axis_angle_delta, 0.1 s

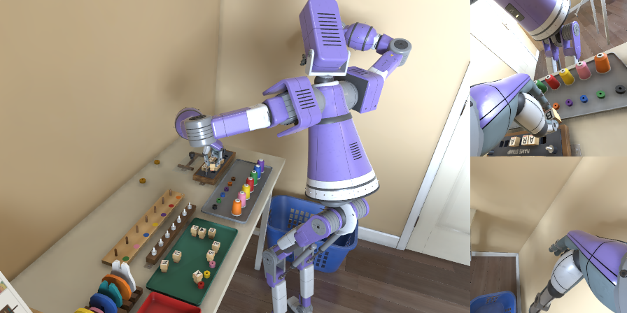R 452 -355 442, 0 0 -100, 100 0 0, 96, tips 15 -12 123, 21 106 124, 4 106 125, -13 107 122. L 327 303 116, 0 0 -100, 58 81 0, 9, tips 16 -29 124, 16 -61 126, 6 -45 62, -10 -43 55. Base. Camera -760 1061 893, 68 -55 -48, -59 -80 8

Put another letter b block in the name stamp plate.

right position: 0.0 0.0 0.0; rotation: 0.93 0.36 0.10 0.1
left position: 4.0 -3.4 -1.1; rotation: 0.01 -0.03 -1.00 14.0; gripper: 0.0; thumb: 0.1 -1.7 -0.5; index: 0.2 1.7 -0.6; middle: 0.0 0.0 0.0; ring: 0.0 0.0 0.0
base: 0.0 0.0 0.0
